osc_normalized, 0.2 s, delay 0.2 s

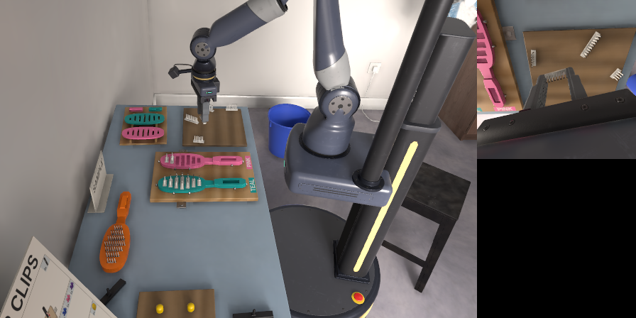R 447 37 81, 0 -1 -100, 49 -87 1, 34. Base. Camera 237 1003 717, 7 -77 -63, -99 -15 8

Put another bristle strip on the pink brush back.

[0.071, 0.304, 0.001, 0.001, 0.001, -0.119, 1.00, 0.000, 0.000, 0.000]
